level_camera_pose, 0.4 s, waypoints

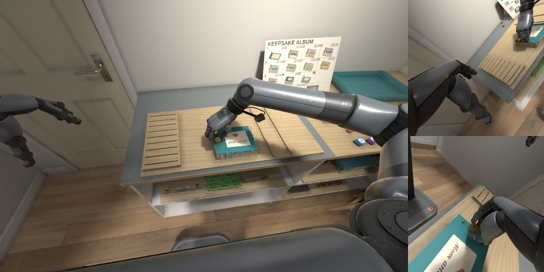R 55 484 367, 1 100 0, -95 0 -30, 15, tips 17 31 123, 25 63 124, 6 60 125, -13 42 58. L -336 266 204, 0 100 0, -21 0 -98, 96, tips 17 13 122, 29 -106 123, 6 -107 125, -18 -107 121. Base. Head -8 52. Camera 573, 0 79 62, 100 0 0
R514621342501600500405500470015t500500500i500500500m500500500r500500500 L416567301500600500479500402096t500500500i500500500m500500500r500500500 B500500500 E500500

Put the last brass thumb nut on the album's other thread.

R514621341501600500405500470000t501506499i500497499m500497498
